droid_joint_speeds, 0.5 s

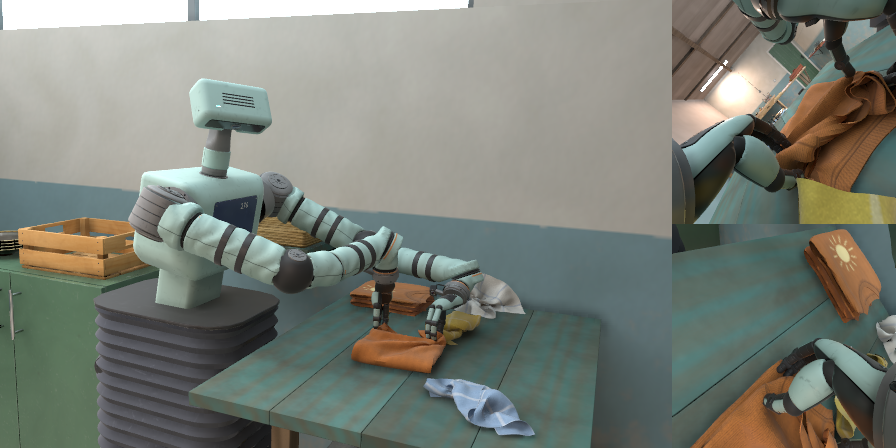R joints 81 5 -59 68 100 -107 9, 459 110 836, 7 -46 -89, -11 88 -46, 31, tips 13 17 104, 18 61 105, 4 61 105. L joints 66 27 -28 40 139 -101 -59, 601 102 834, -5 -42 -91, 12 90 -43, 31, tips 13 -18 104, 18 -61 106, 3 -61 105. Torso joints 201. Base. Camera 945 -1267 1324, -40 90 -16, 91 41 3

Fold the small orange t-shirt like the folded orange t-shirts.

[-0.22, 0.04, 0.20, 0.16, -0.28, 0.49, -0.09, 0.61, 0.000, 0.000, 0.000, 0.000, 0.000, 0.000, 0.000, 0.000, 0.000, -0.26, 0.29, 0.00, 0.77, -0.51, 0.37, 0.41, 0.62, 0.000, 0.000, 0.000, 0.000, 0.000, 0.000, 0.000, 0.000, 0.000, 0.000, 0.000, 0.000, 0.000]
